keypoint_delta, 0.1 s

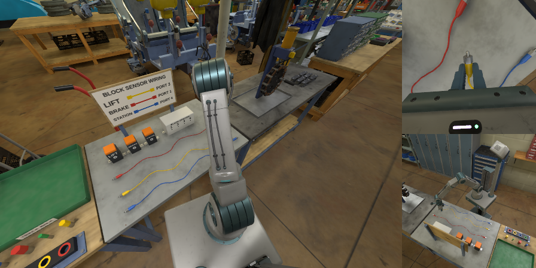R 79 617 629, 0 100 1, 97 0 -22, 13. Base. Camera 707, 0 75 66, 100 0 0

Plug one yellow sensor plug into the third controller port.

R461500496512500493488500509 B500500500
